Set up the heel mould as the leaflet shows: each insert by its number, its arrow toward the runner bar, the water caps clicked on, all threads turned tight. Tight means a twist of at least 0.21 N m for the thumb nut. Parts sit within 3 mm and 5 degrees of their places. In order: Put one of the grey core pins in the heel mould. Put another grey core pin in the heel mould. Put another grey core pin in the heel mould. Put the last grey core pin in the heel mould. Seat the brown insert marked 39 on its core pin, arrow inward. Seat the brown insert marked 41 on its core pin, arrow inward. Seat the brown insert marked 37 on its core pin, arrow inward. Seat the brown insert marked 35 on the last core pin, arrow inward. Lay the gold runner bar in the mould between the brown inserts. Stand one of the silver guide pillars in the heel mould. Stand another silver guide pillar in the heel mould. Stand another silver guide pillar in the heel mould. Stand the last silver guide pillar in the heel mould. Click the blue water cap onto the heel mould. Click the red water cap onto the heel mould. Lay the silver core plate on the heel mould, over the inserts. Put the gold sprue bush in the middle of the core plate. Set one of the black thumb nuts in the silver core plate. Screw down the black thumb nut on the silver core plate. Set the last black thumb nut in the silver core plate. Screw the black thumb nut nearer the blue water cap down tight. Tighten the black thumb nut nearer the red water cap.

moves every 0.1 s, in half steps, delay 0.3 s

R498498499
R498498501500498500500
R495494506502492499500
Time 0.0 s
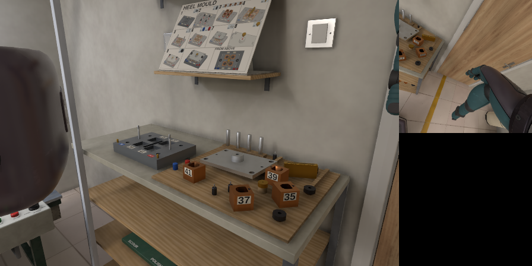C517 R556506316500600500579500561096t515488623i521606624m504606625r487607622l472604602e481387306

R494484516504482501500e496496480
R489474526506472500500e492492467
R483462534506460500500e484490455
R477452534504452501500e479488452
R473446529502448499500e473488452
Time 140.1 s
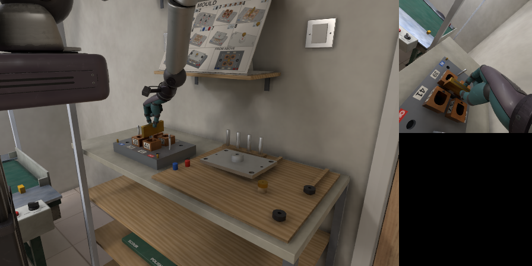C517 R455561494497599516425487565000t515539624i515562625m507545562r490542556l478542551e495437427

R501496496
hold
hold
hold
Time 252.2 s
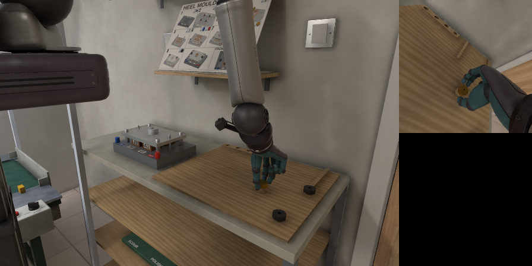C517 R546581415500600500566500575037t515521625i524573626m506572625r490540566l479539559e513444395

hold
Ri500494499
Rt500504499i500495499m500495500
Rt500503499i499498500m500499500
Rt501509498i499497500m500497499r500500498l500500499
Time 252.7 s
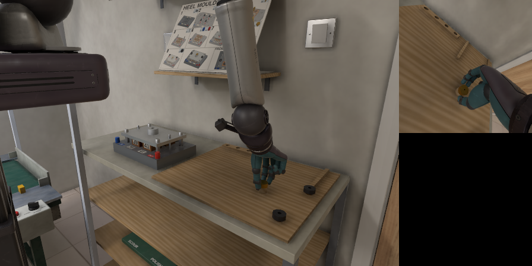C517 R546582415500600501566500575028t515526625i524569626m506569625r490540566l479539559e513444395

Rt501515496i499494499m500495498r500500497l501500497
Rt502517495i499492498m500494498
Rt501511497i499493498m500495498r500500497
Rt501510497i499494498r500500497l501500498
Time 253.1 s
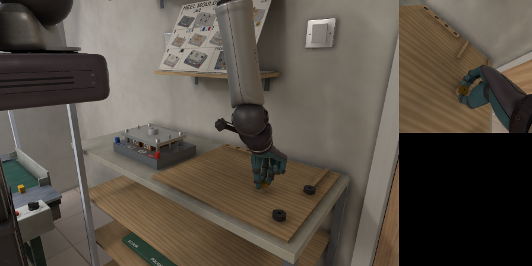C517 R546582415500600501566500575022t515529624i524566625m506566625r490540566l479539559e513444395

Rt500509498l500500498
Rt500509498i499495499m500496499r500500497l500500498
Rl500500498
Rt501509498i500496499r500501497l500501498
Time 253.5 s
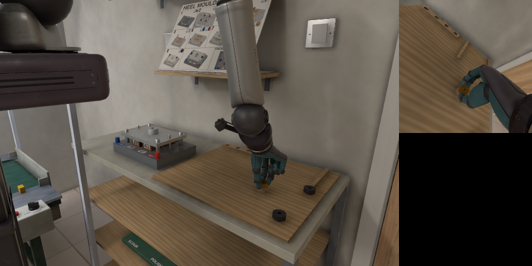C517 R546582415500600501566500575020t515530624i524565625m506566625r490540562l479539556e513444395

R498496499t501510498l500501498
R498488499t502512497i499495498m500495498r500501498
R498476499l500501499
R498462501t502512497i499494499m500494498r499501499l500501499
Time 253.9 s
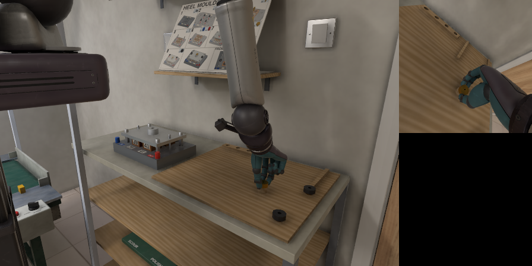C517 R546582415500600501566500575020t514530624i524564625m506566625r490540559l479539553e513444395

R492452507r499501499
R467448529500496500500t501513496i499493498l500501499
R437452554500494500500t502515496i499492498m499493498r500501499
R412460576500490500500t502517495i499491497m499492497
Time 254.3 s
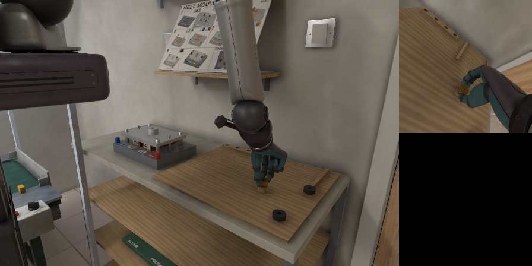C517 R545579415500600501566500575020t515530625i524565625m506566625r490541557l478541552e513441394

R401468588500490500500m499491497r500501499
R395472594500488500500
R393472595500488500500
R390474593500488500500
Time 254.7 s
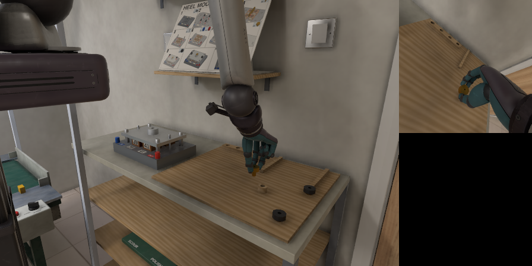C517 R538571422500600501564499577019t515531624i524564625m506566625r490542556l478542551e508433399

R392472593502488499500e431474590
R392474593500488500500e425476585
R393474595500488500500e420474580
R393474595500488500500e415476573
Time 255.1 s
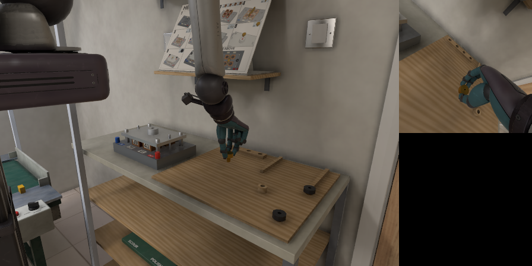C517 R521567437500600501558499581019t515530625i524563625m506565625r490543556l478542551e499428413

R393472595502488499500
R390472593502488499500
R392472593502488499500
R392474593500488500500
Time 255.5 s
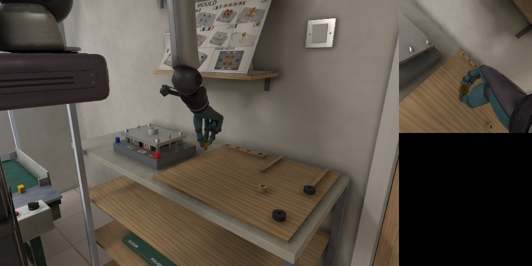C517 R504563452500600501553499585019t515530625i524563625m506565625r490543556l478542551e486424426

R392474593500488500500
R392472593500488500500
R392472593502488499500
R392472593502488499500
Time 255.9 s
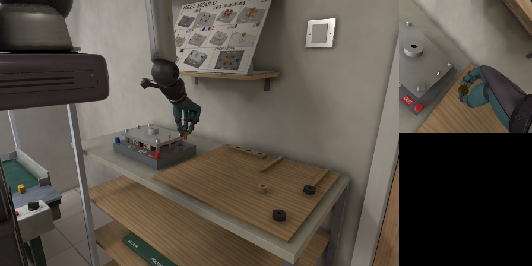C517 R486559467501600501547498588019t515530625i524563625m506565625r490543556l478542551e471420435

R394474592502488501500
R406484582502490501500
R422496567500492500500
R448510543500494500500
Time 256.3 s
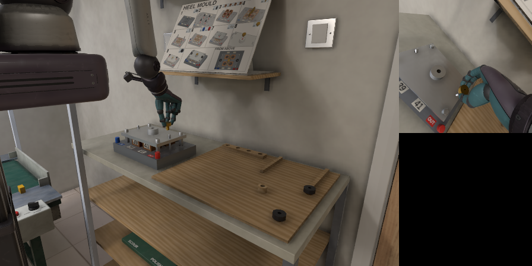C517 R469555482501600502541498591019t515530625i524563625m506565625r490543556l478542551e454417441

R473518521
R491520505
R498514499
R499508498
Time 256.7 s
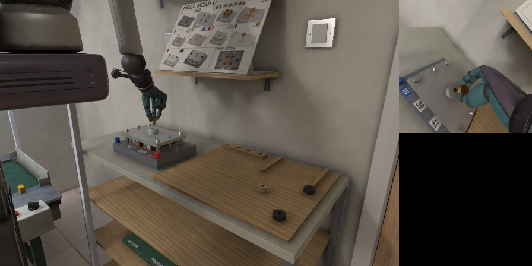C517 R455554494500600502536498593019t515530625i524563625m506565625r490543556l478542551e442417444

R499504498t503517494i498491497m500492497
hold
hold
hold
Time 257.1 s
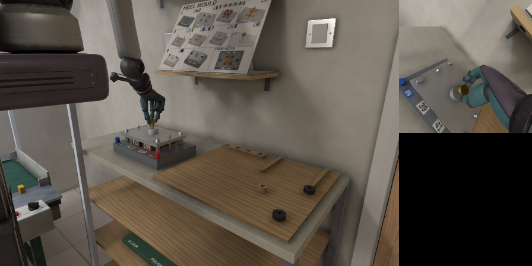C517 R454557495500600502536498593019t515530625i524563625m506565625r490543556l478542551e441420446

hold
hold
hold
R501498496
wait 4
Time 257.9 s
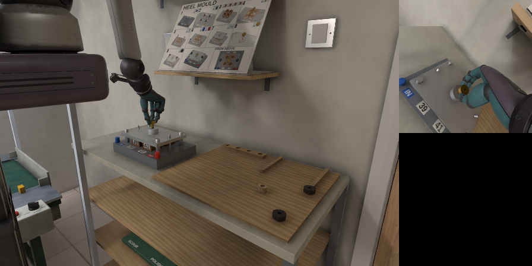C517 R454557495500600502536498593019t515530624i524563625m506565625r490543556l478542551e442420447

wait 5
R499496498501500498500
R499498498
R499500498
R499502498
R501504498
R501504498
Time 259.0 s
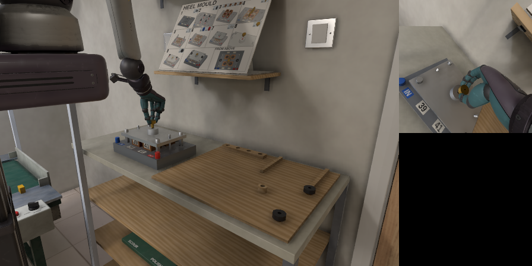C517 R454557495501600502536497593019t515530624i524563625m506565625r490543556l478542551e441420447

R501506496
R499506496
R499506496
hold
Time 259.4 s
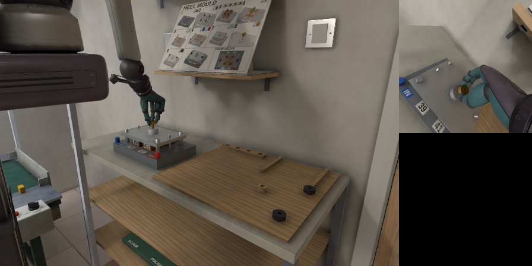C517 R454558495501600503536497593019t515530624i524563625m506565625r490543556l478542551e441421447

hold
hold
hold
R499504498
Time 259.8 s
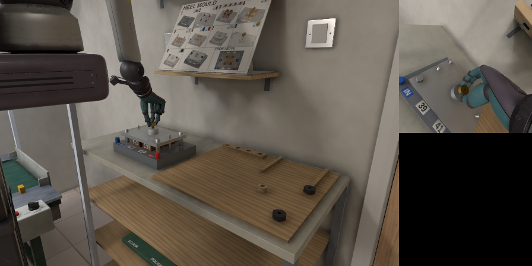C517 R454559495501600503536497593019t515531624i524564625m506565625r490543556l478542551e441422448

R499510498
R499514498
R501514498
R501510496
hold
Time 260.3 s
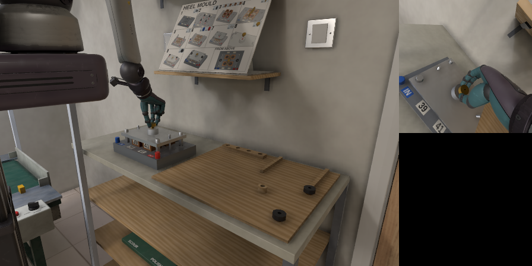C517 R454560495501600503536497593019t515531624i524564625m506565625r490543556l478542551e441423448

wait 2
Rt501508498i499495499m500496499
Rt500499500i500499500m500499500
Rt500498500i500502500m500502500
Rt500496500i500504500m500504500
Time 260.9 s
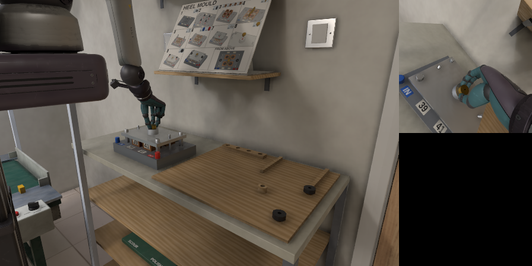C517 R454562495501600503536497593019t515530624i524563625m506565625r490543556l478542551e442425449

Rt500493500i500508500m500507500r500499502l500499501
Rt500493500i500508500m500508500r500497503l501497503
Rt500496500i499508500m500507500r500498506l500499504
Ri500502500m500505500r500499504l500499503
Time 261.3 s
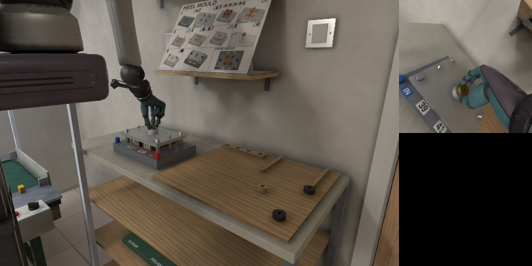C517 R454562495501600503536497593025t515527624i524566625m506568625r490543556l478542551e442425449

Ri500499500m500499500r500500503l501500506
R499498498m500497500r500500502
R502484493m500496500r500500502
R510462484500502500500r500500502
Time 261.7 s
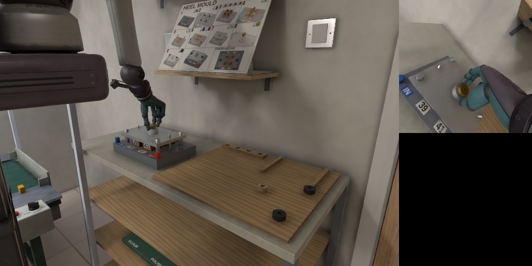C517 R454562495501600503536497593038t515522624i524574625m506576625r490540561l478540555e442425449

R528454462500506500500r500500502
R554470430501512498500r500500502
R576492404501516498500r500500502
R588508388504518499500
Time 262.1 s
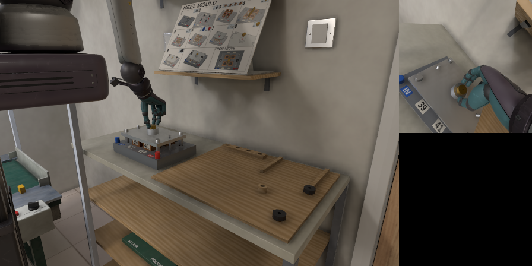C517 R455559494501600503536497593035t515522624i524572625m506572625r490540564l479539559e442423448

R590514383504520499500e581512486
R590516381504520499500e585518483
R588516384504520499500e582522482
R590516383503520497500
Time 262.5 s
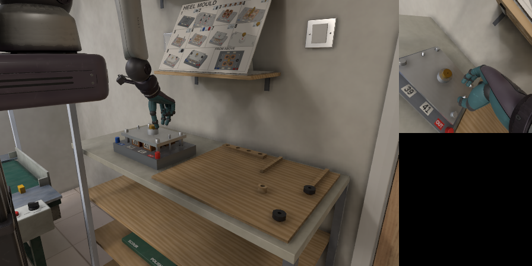C517 R467557480502600504544496590035t515522624i524572625m506572625r490540566l479540559e450419444

R590516383503520497500
R590516383503520497500
R590516381504520499500
R590516383504520499500
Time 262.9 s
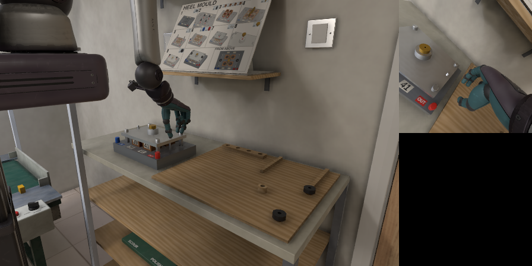C517 R482560462504600505554493584035t515522624i524572625m506572625r490540566l479540559e464422441

R590516381503520497500
R590516383503520497500
R590516383503520497500e580536440
R590516383505520496500e577534437
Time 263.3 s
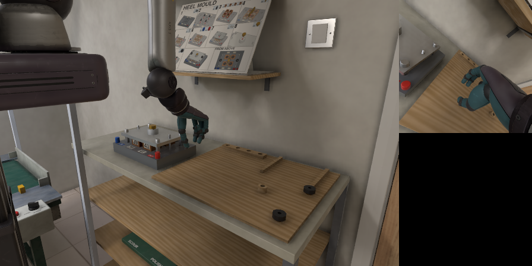C517 R497563444506600507563491577035t515522624i524572625m506572625r490540566l479540559e479427435

R590516381503520497500
R590516383503520497500
R590514383503520497500
R590516383503520495500
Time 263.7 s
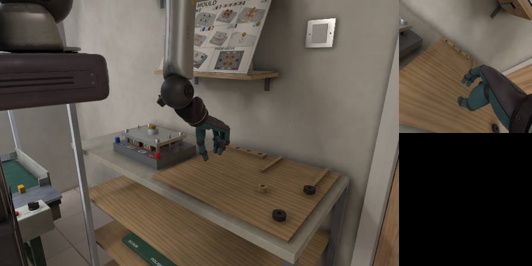C517 R512565426508599508571488570035t515522624i524572625m506572625r490540566l479540559e493433426

R590516383503520495500
R590516383503520495500e545532428
R588516384503520495500
R588514384503520495500
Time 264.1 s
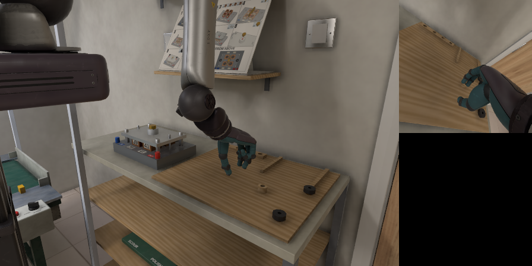C517 R528568408511599509578486561035t515522624i524572625m506572625r490540566l479540559e504438414

R577522400501518498500
R554536430501512498500
R530538460499508498500
R511528482
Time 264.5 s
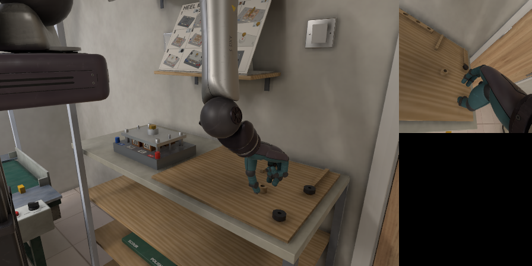C517 R543571389514599509584483552035t515522624i524572625m506572625r490540566l479540559e511443402

R504512493
hold
hold
hold
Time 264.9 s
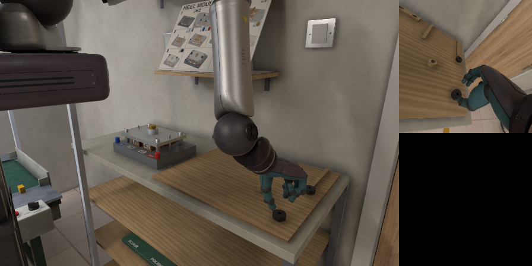C517 R548576382515598509586483548035t515522624i524572625m506572625r490540566l479540559e515449395

hold
hold
R498498501
R497498503
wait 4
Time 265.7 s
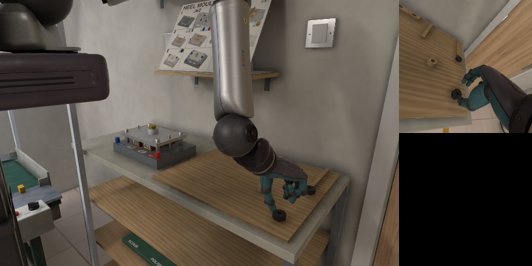C517 R549576382515598508586483548035t515522624i524572625m506572625r490540566l479540559e515450395

R496520499t500497500i500503500m500503500
R494540500
R494550500
R496544499501500502500
R498528499
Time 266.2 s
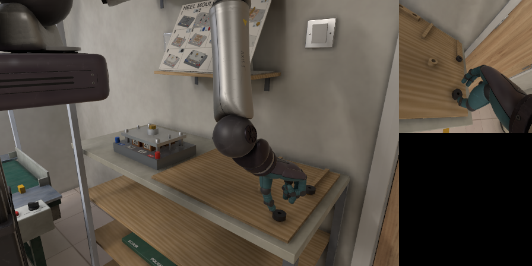C517 R548578383515598508586483548038t515520624i524573625m506573625r490540566l479540559e515450395

hold
hold
hold
Rt500505500i500496500m500495500
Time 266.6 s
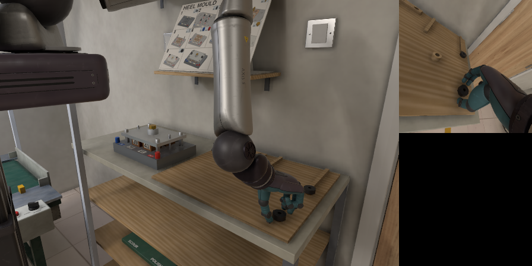C517 R548584383515599508586483548041t514519624i524575625m506575625r490540566l479540559e516457395

hold
Ri500496500
Rt500504500i500496500m500495500
Rt500504500i500496500m500495500
Rt500504500i500496500m500495500
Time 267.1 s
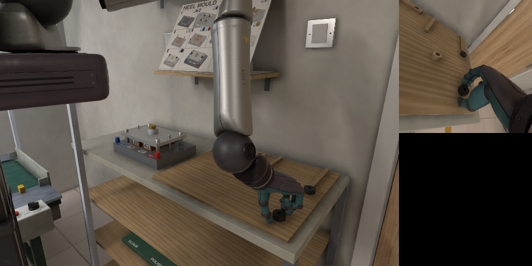C517 R548585383514599508586484548035t515522624i524572625m506571625r490540566l479540559e516457394

Rt500504500i500496500m500498500
Rt500499500i500496500m500501500
Ri500496500
Rt501504499i499499500m500497499
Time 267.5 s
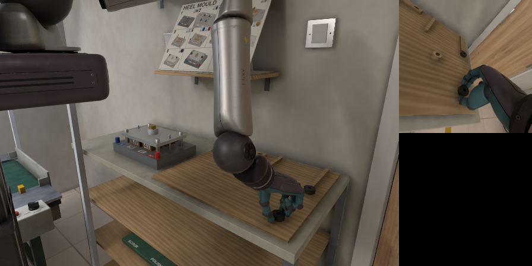C517 R548585383514599508586483548028t515525624i524568625m506567625r490540566l479540559e517457394

Rt501514497i499496499m500493498r500500498l500500499
Rt502522494i499493497m500490496r500500497l500500497
Rt502523493i499491497m500490496
Ri499490497m500489496r500500497
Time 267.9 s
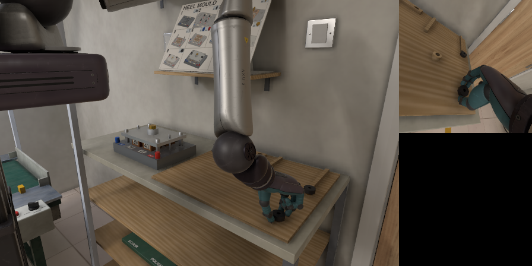C517 R548585383514599508586483548027t515524624i524565625m506567625r490540566l479540559e517457394

Rt502521494r500500497l501501498
Rl501501498
Ri498491497r500500497l501501498
Rl500500498
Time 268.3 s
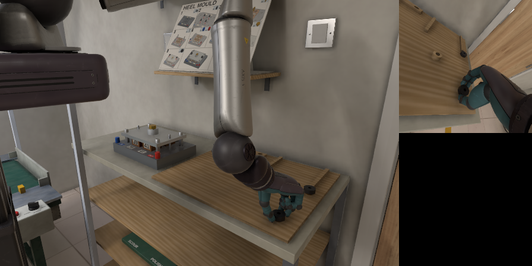C517 R548585383514599508586483548023t515527624i524564625m507566625r490540562l479540556e517458394

Rr500501497l500500498
R493486506500496500500
R486464517500490500500r500501498l500501498
R470450540500476500500
R447452568500462500500e481460541
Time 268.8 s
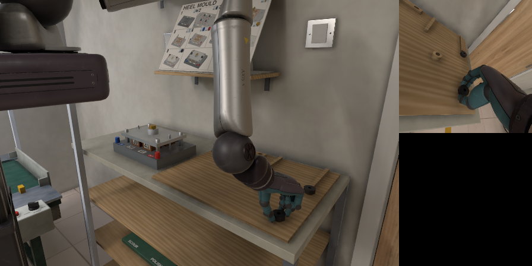C517 R548585383514599508586483548023t515527624i524564625m507566625r490541558l479541553e517457394

R429460592500448500500r499501499e476468559
R421468605500442500500
R418470610500438500500
R416470611500438500500
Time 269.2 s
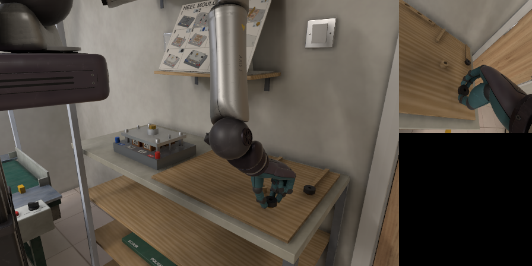C517 R542578390513599510579483559023t515527624i524564625m507566625r490541557l478541552e515452397

R414472609501436502500
R416470609501436502500
R416472609501436502500
R416470611500438500500e447468568
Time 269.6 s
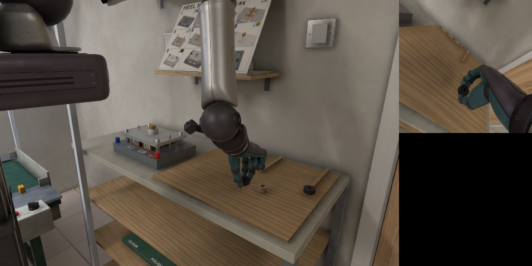C517 R529573407509599513554484582023t515527624i524564625m507566625r490542556l478542551e510447408

R416472611500438500500e442468572
R416470611500438500500
R416472611501438502500
R416470611501438502500
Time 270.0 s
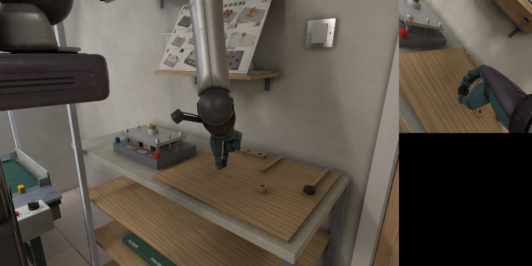C517 R515569425504599515522484596023t515527624i524564625m507566625r490542556l478542551e503442418

R416472609500436500500
R416470611500436500500
R416470611500436500500e422474555
R416470611500438500500
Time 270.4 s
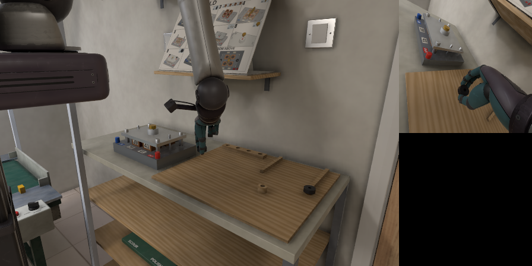C517 R501564443498599516488484598023t515527624i524564625m507566625r490542556l478542551e492436429

R418470610500438500500t501521494i499492498r500501499l500500499
R418470610500438500500
R423478600500442500500
R434490587500452500500
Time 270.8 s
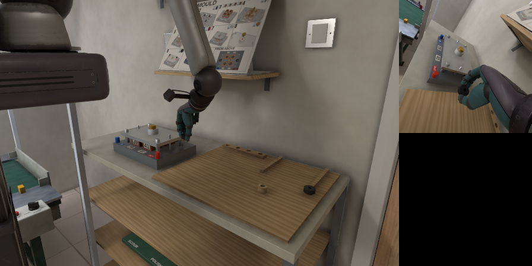C517 R487560461493599514455485588023t515527624i524564625m507566625r490542556l478542551e480431437

R451504560500466500500
R472516533500480500500
R487520512
R496516501
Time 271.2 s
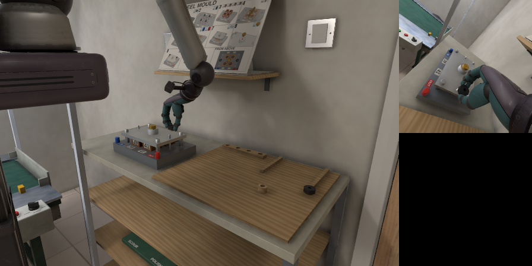C517 R475557477489599510430485570023t515527624i524565625m507566625r490543556l478542551e469430444

R499510498
R499506498
R499504498
hold
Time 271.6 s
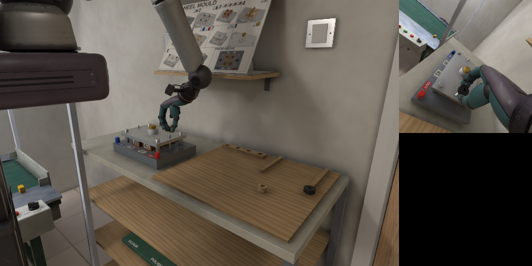C517 R473560480489599509426485565023t515527624i524565625m507566625r490543556l478542551e467433446

hold
hold
hold
hold
